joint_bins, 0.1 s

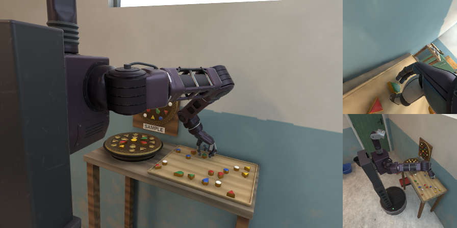R joints 98 36 -135 88 69 -76 139, 527 -291 23, 0 0 -100, 19 -98 0, 32, tips 13 17 104, 20 61 105, 5 62 106, -9 33 55, -18 33 50. Torso joints 677. Base. Camera -351 -411 422, 92 31 -25, 33 -94 7

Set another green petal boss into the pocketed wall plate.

128 128 128 128 128 128 128 102 128 128 128 128 128 128 128 128 128 128 128 128 128 128 128 128 128 128 128
